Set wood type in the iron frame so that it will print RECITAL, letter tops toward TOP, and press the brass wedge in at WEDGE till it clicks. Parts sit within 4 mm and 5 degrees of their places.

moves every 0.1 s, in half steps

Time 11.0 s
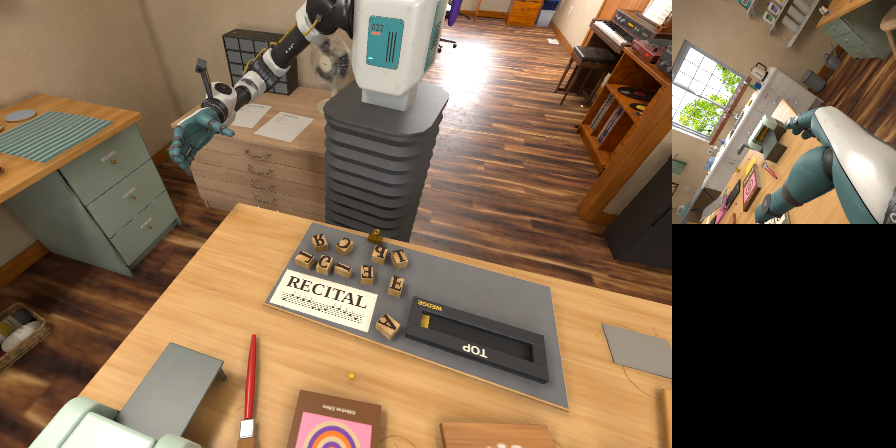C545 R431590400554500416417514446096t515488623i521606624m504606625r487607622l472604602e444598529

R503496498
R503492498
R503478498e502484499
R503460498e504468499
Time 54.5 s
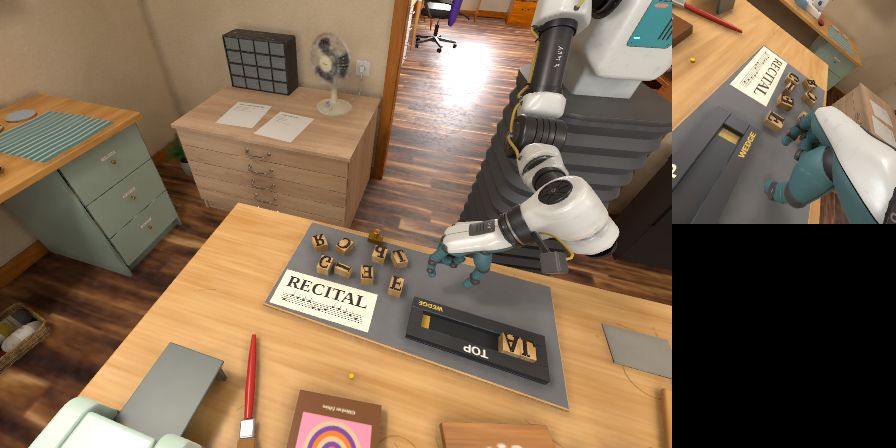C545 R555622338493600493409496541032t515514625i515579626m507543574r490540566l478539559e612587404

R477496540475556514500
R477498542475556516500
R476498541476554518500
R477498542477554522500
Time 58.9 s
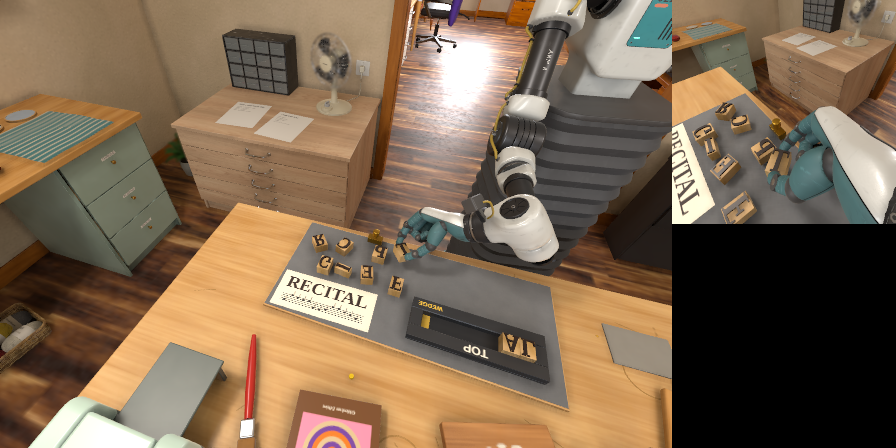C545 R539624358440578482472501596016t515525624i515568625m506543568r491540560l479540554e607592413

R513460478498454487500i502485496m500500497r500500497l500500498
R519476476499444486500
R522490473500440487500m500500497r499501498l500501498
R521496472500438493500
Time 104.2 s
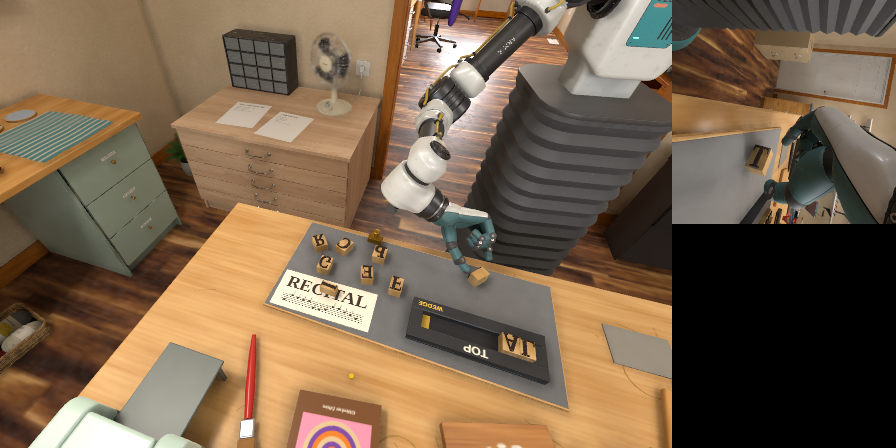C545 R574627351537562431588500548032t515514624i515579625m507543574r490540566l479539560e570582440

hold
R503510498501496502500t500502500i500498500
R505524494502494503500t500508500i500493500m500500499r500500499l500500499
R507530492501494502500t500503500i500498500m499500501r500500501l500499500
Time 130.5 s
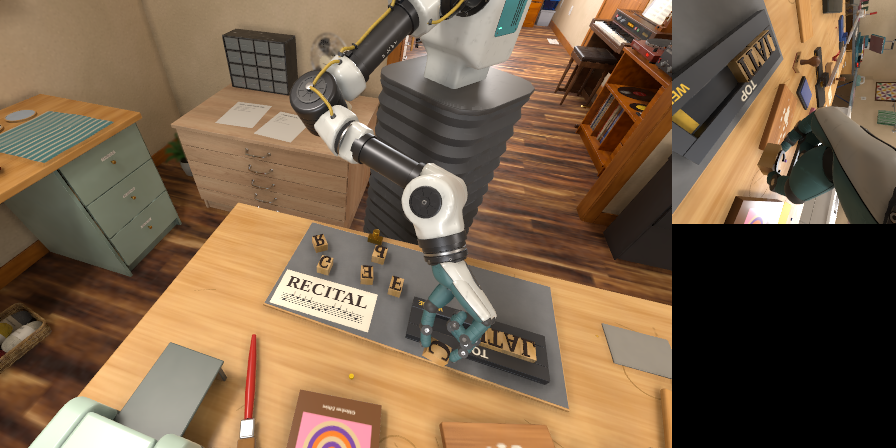C545 R541616300462578449589514456017t516524624i515568625m507545563r490543556l478542551e495567401

R526494521518438504500
R526494521517438502500
R527494522516438498500
R527494522514438495500t500513497
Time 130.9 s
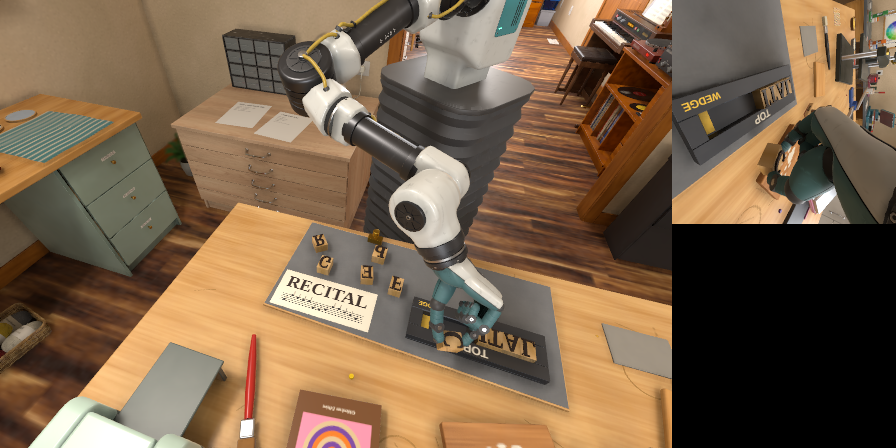C545 R546616304483583447598519498017t516524624i515568625m507545563r490543556l478542551e490554395

R525494524512438493500
R522496523508436491500
R522496523505436486500
R520496523500438483500
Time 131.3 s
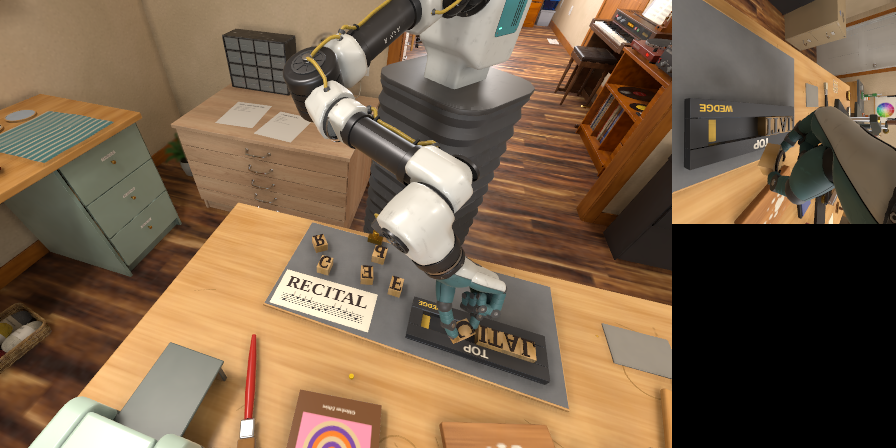C545 R552616309511586450591512541017t515524624i515568625m507545563r490543556l478542551e493554391

R518496521497438482500
R517498520494438479500
R518498517492440479500
R518502514489442476500
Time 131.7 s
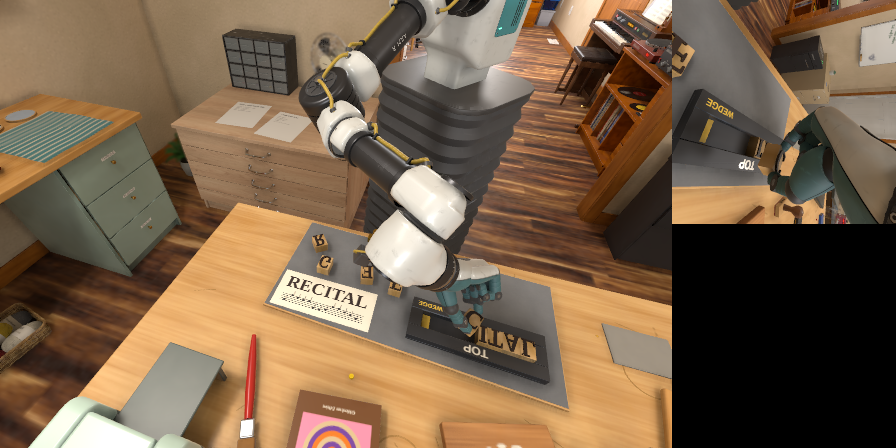C545 R556615313545580460564503577017t515524624i515568625m507545563r490543556l478542551e501561388

R517506512488444477500
R514522512491452482500
R511536512498462491500
R509538508503476500500
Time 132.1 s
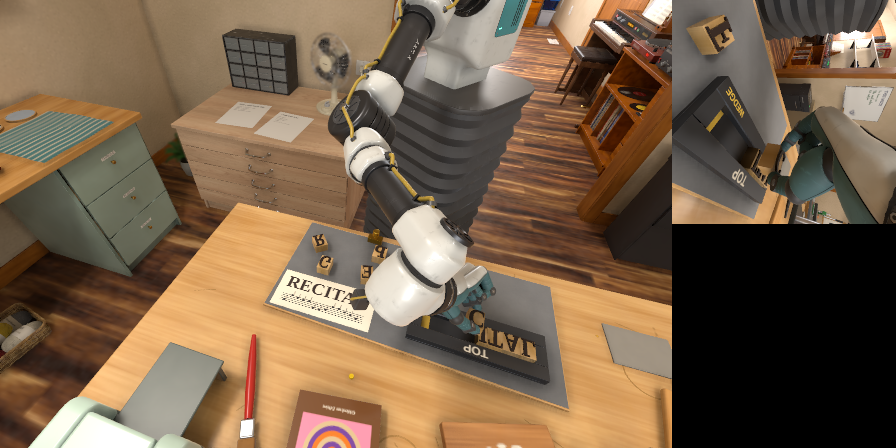C545 R560621315564572474538500593017t515524624i515568625m507545563r490543556l478542551e514569382

R506528505505488506500
R502514503
R500502503502498503500
hold
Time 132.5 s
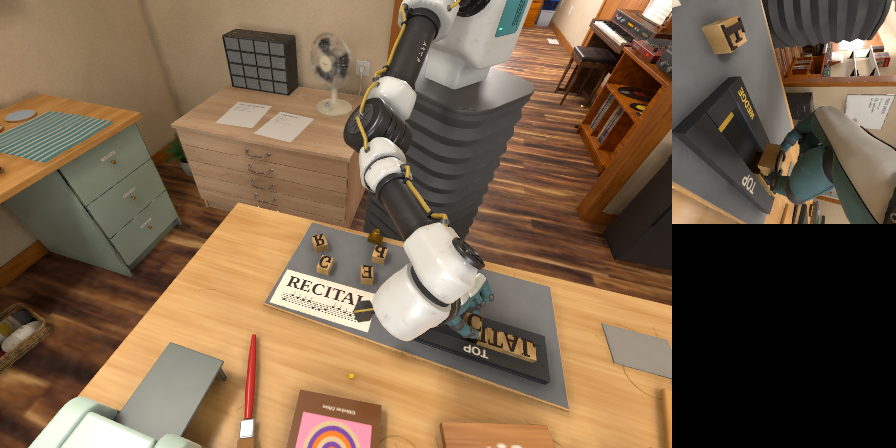C545 R560624316563574478534499594017t515524624i515568625m507545563r490543556l478542551e521571380

hold
hold
R501498504
R501504504498500501500
R501506504
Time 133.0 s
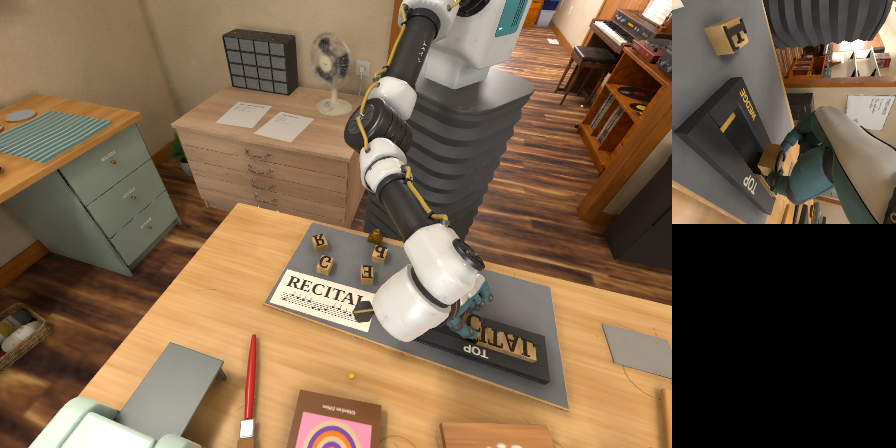C545 R560624316563574478534499594017t515524624i515568625m507545563r490543556l478542551e521571379

R501508504498500501500
R501508504497500502500
R501510504
R501508504
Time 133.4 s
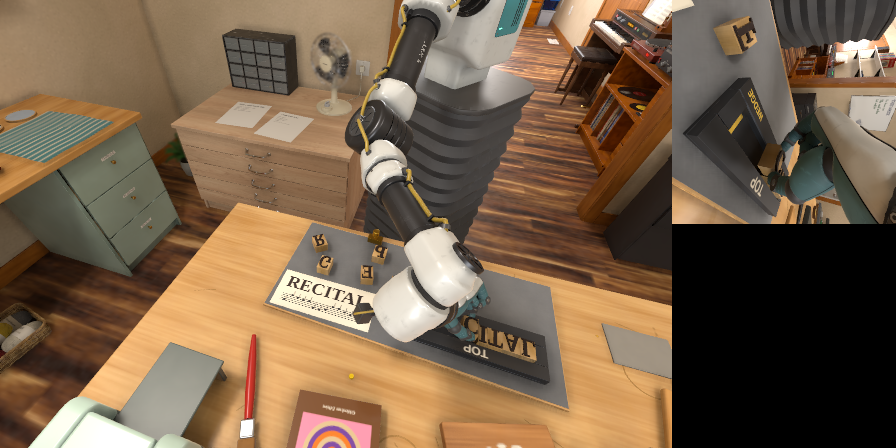C545 R560627316562575477534501594017t515524624i515568625m507545563r490543556l478542551e521572380

R501508504
R504506502
R507506500
R507504500
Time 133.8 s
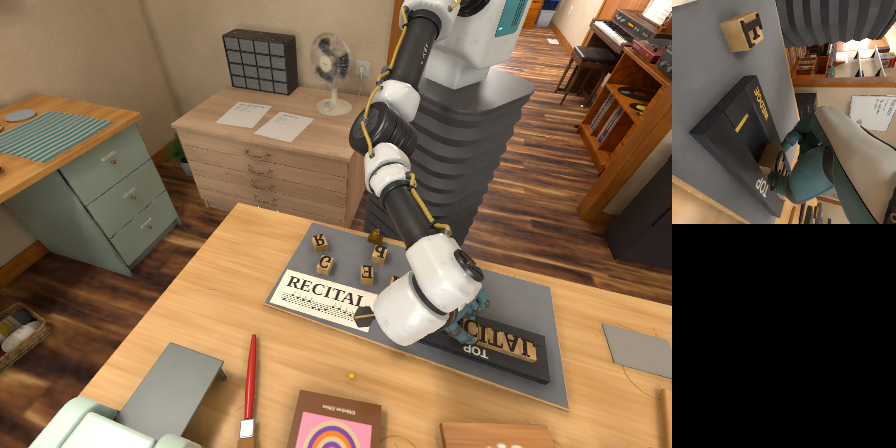C545 R560629316562575477534501594017t515524624i515568625m507545563r490543556l478542551e523572379

R507506502
R504506502
hold
hold
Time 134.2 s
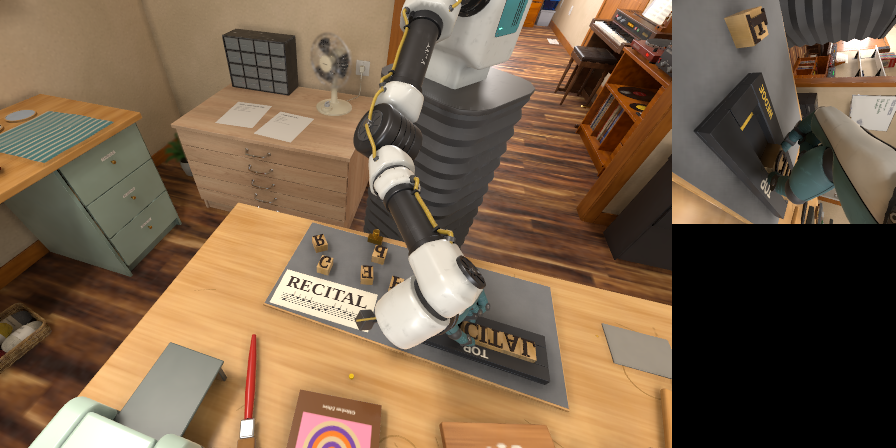C545 R561631315562575477534501594017t515525624i515568625m507545563r490543556l478542551e525573379

Rt500512497
R501494504t500506499i501494499
R501492504t500499500i500501500
Rt500498500i500502500
R500490503t500496500i500504500
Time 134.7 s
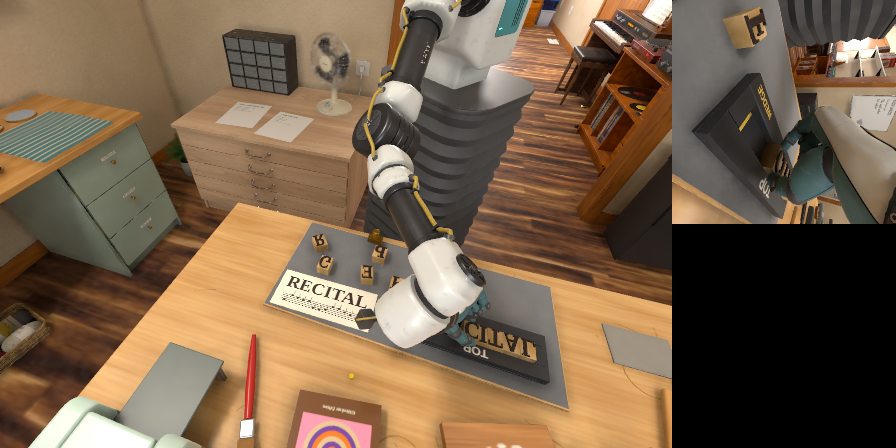C545 R561630315562575477534501594020t515523624i515570625m507545563r490543556l478542551e525573379

R500484503500502500500t500491500i500509500m500499503r500499502l500499502
R501474504500504503500m500499506r500499504
R501464504500510507500t500495500r500497505l501498505
R498456507501516514500m500500506r500499506l500499503
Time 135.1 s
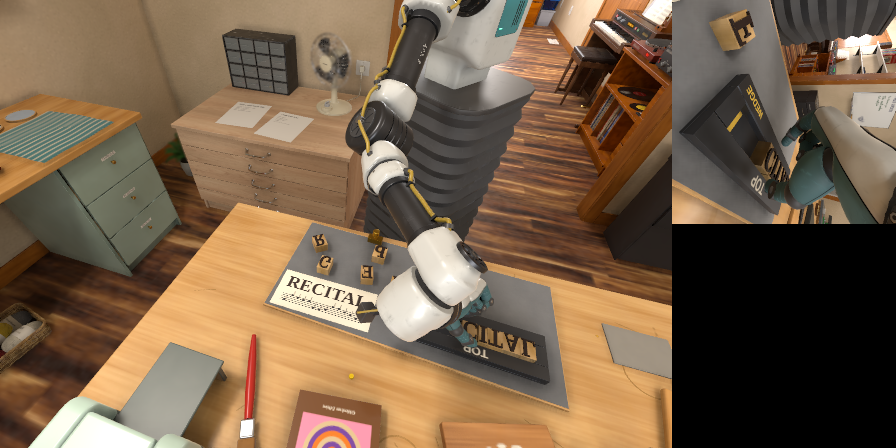C545 R561627315560576475537502593031t515515624i515579625m507544568r490541559l478541553e521572381

R496458511505526526500m500500506r500500504l501498504
R492470516508534537500r500501503l501498503
R492482519510542540500r500500502l501499503
R490490520507548540500r500500502
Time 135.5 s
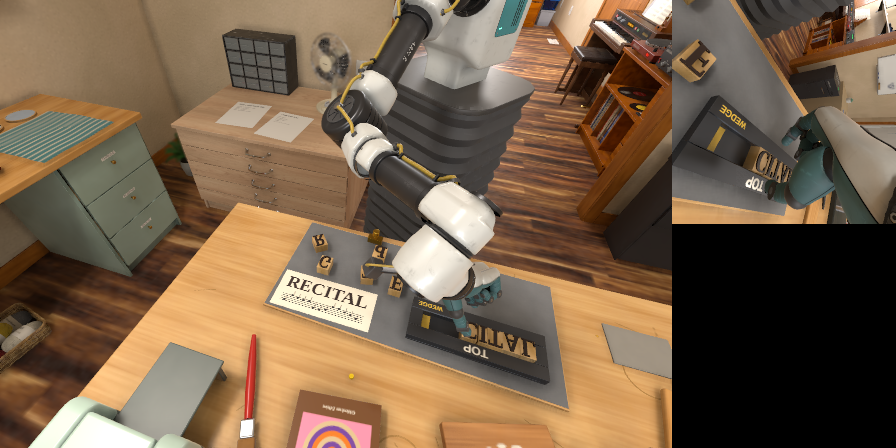C545 R558621317535588468555508583032t515515624i515579625m507544574r490541564l479538558e510570386

R492494519505552536500
R492496519500552533500r500499501l500500501
R492498519496554528500
R490498517492556526500
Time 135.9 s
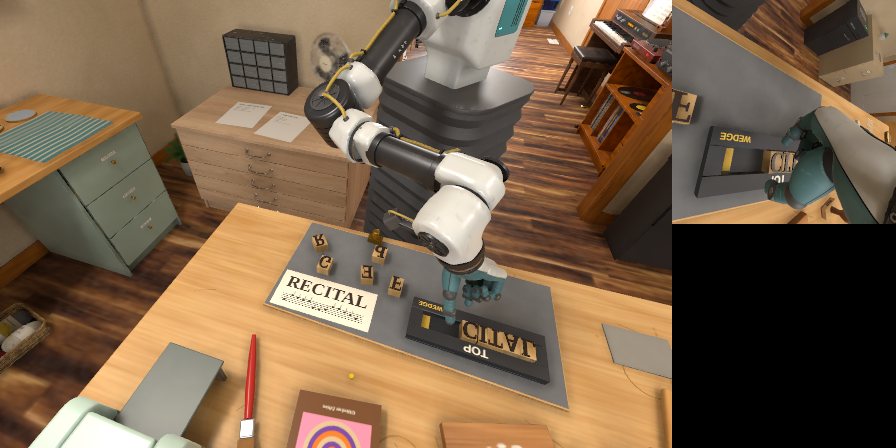C545 R555621320501592462577524559032t515515624i515579625m507544574r490540566l479539559e501567392

R489498518490560520500
R488498517488560517500
R488498517484560512500
R488498517482560509500
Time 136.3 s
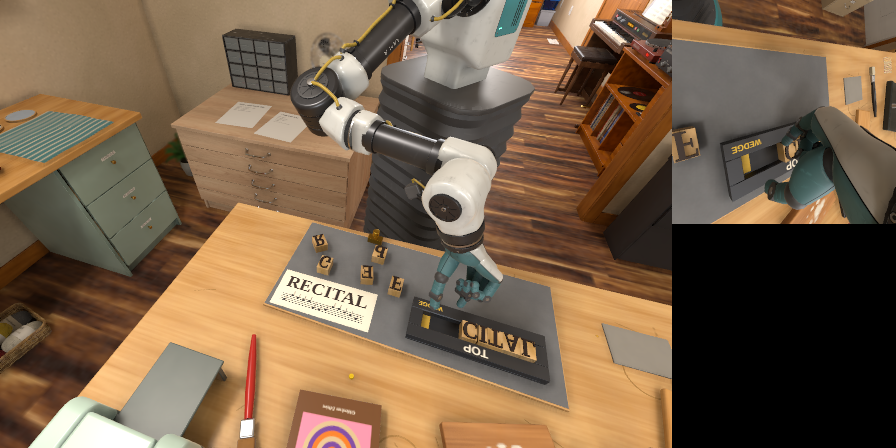C545 R551621323476588460589536527032t515515624i515579625m507544574r490540566l479539559e495564397

R486500518480560503500
R484500519477560500500
R481500522475558496500
R478498521474558495500
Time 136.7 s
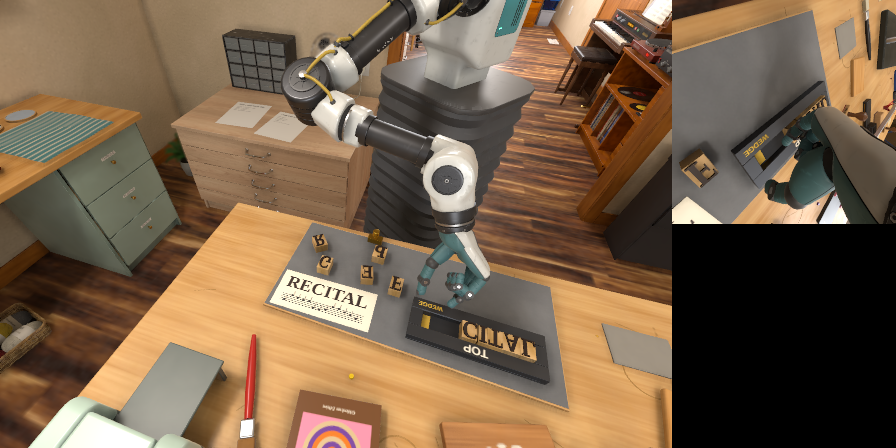C545 R547621327457581461590538478032t515515624i515579625m507544574r490540566l479539559e489562404

R477498522471556492500
R474498525469556488500
R470500527470554487500
R468498527470554487500
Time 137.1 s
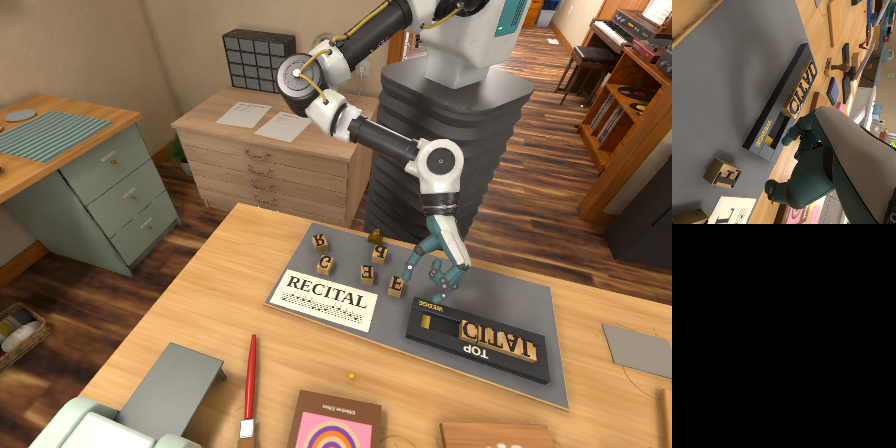C545 R541621332448578464577523440032t515515624i515579625m507544574r490540566l479539559e486563412

R464498529470554487500
R461498532470556487500
R457498533476558491500
R454498532480558493500
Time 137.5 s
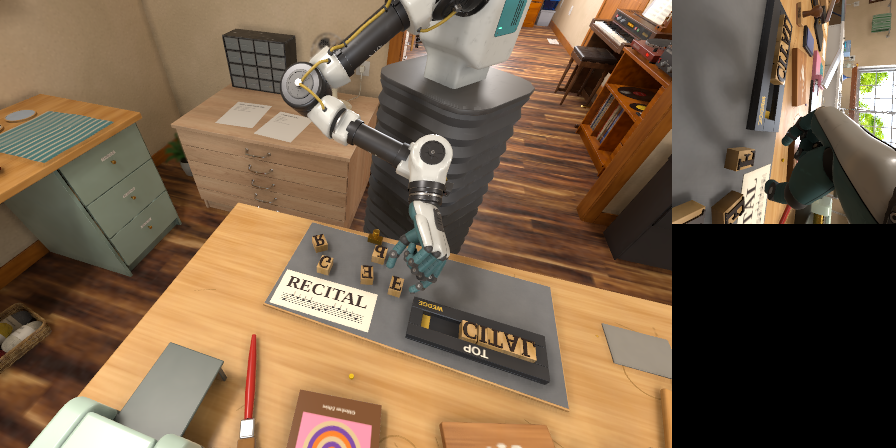C545 R532621338443576470549503413032t515515624i515579625m507544574r490540566l479539559e487571425

R454498532485560496500
R456498531490562500500
R462500526497558502500
R470504520501550504500
